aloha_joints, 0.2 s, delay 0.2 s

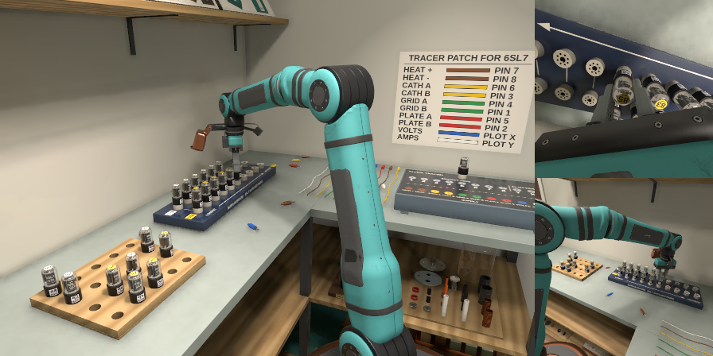R joints 53 12 92 0 76 -67, 488 -569 99, 0 0 -100, -23 97 0, 27. Base. Camera 227 745 514, 11 -94 -33, -99 -11 -2
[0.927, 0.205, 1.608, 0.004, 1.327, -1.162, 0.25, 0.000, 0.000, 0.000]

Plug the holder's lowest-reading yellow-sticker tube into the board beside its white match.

[0.923, 0.208, 1.629, -0.001, 1.301, -1.157, 0.00, 0.000, 0.000, 0.000]
